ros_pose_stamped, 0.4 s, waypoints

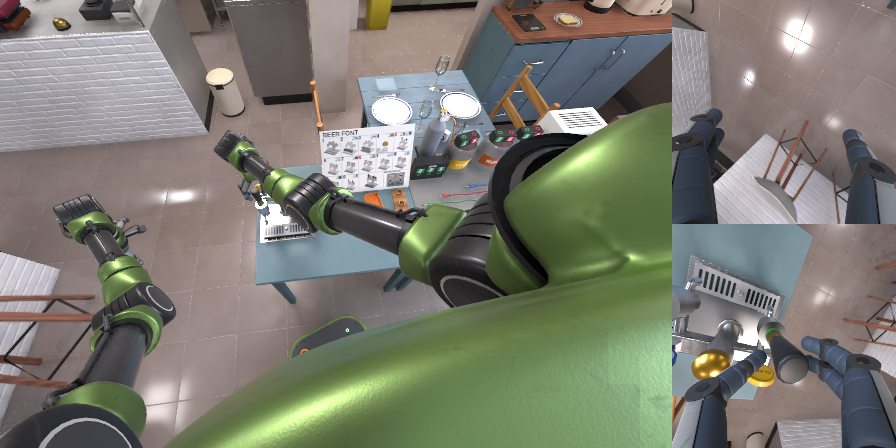R 688 3 1044, -2 28 -96, -12 95 28, 38, tips 0 -28 145, 12 27 147, -12 26 147. L 689 443 1044, 45 16 -88, -89 4 -45, 126, tips 0 75 145, 12 -74 147, -12 -74 147. Base. Head -27 63. Camera 93 -26 1816, 40 -20 -89, -45 -89 0
right_pose: {position: {x: 0.6883, y: 0.0033, z: 1.0440}, orientation: {x: 0.063, y: -0.988, z: -0.142, w: 0.004}}
right_gripper: {position: 0.0376}
right_thumb: {thumb_x: 0.0000, thumb_y: -0.0279, thumb_z: 0.1452}
right_index: {index_x: 0.0115, index_y: 0.0272, index_z: 0.1470}
right_middle: {middle_x: -0.0115, middle_y: 0.0264, middle_z: 0.1465}
left_pose: {position: {x: 0.6885, y: 0.4428, z: 1.0440}, orientation: {x: -0.685, y: 0.685, z: -0.104, w: 0.223}}
left_gripper: {position: 0.1261}
left_thumb: {thumb_x: 0.0000, thumb_y: 0.0752, thumb_z: 0.1454}
left_index: {index_x: 0.0115, index_y: -0.0741, index_z: 0.1465}
left_middle: {middle_x: -0.0115, middle_y: -0.0741, middle_z: 0.1465}
base: {forward: 0.0000, left: 0.0000, turn_left: 0.000}
head: {pan: -0.464, tilt: 1.100}

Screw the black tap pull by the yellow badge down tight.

right_pose: {position: {x: 0.6890, y: 0.0049, z: 1.0436}, orientation: {x: 0.552, y: -0.823, z: -0.116, w: 0.073}}
right_index: {index_x: 0.0115, index_y: 0.0273, index_z: 0.1469}
right_middle: {middle_x: -0.0115, middle_y: 0.0261, middle_z: 0.1465}
left_pose: {position: {x: 0.6885, y: 0.4429, z: 1.0440}, orientation: {x: -0.685, y: 0.685, z: -0.104, w: 0.223}}
base: {forward: 0.0002, left: 0.0000, turn_left: 0.000}
head: {pan: -0.467, tilt: 1.100}
